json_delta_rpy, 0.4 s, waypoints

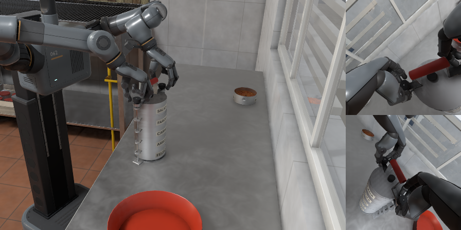R 577 -113 267, 0 0 -100, 81 59 0, 30, tips 17 23 123, 26 69 124, 6 70 124, -13 42 59. L 581 36 267, -1 -1 -100, -97 -25 1, 31, tips 17 -23 123, 26 -71 125, 6 -71 124, -13 -41 61. Base. Camera 1217 -935 764, -45 75 -47, 85 53 3

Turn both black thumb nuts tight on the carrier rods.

{"right": {"position": {"x": 0.7, "y": 0.0, "z": -0.3}, "rotation": {"roll": 0.2, "pitch": -0.1, "yaw": 7.4}, "grip": 0.34, "thumb": {"thumb_x": 0.1, "thumb_y": -0.3, "thumb_z": 0.2}, "index": {"index_x": 0.0, "index_y": 2.0, "index_z": 0.0}, "middle": {"middle_x": 0.0, "middle_y": 1.5, "middle_z": 0.0}, "ring": {"ring_x": 0.1, "ring_y": -1.2, "ring_z": 6.7}}, "left": {"position": {"x": 0.7, "y": -0.1, "z": -0.4}, "rotation": {"roll": 0.7, "pitch": -0.3, "yaw": 24.3}, "thumb": {"thumb_x": -1.0, "thumb_y": 0.6, "thumb_z": 0.0}, "index": {"index_x": -0.4, "index_y": 0.3, "index_z": 0.0}, "middle": {"middle_x": 0.0, "middle_y": -0.3, "middle_z": -0.1}, "ring": {"ring_x": 0.0, "ring_y": 1.0, "ring_z": 5.0}}}
